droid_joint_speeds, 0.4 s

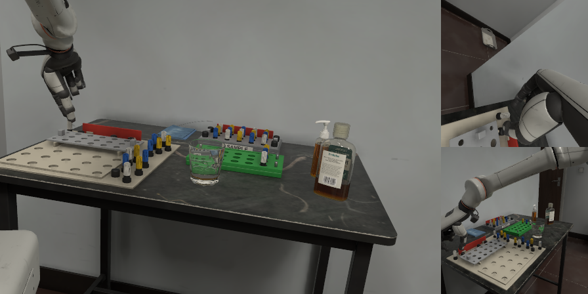R joints 4 54 57 -6 33 -40, 910 -52 820, 10 -28 -96, 94 34 -1, 21, tips 22 37 177, 22 96 178, 9 62 105, -14 57 94, -30 56 84. Torso joints 428. Base. Camera -288 -203 1078, 93 -24 -27, -22 -97 9

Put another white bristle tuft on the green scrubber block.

[0.00, 0.06, -0.01, 0.02, -0.05, 0.00, 0.94, 0.000, 0.015, 0.000, 0.001, -0.016, 0.000, 0.000, 0.000, 0.000, 0.000, 0.000, 0.000, 0.000, 0.000, 0.000, 0.000, 0.000, 0.000, 0.000]
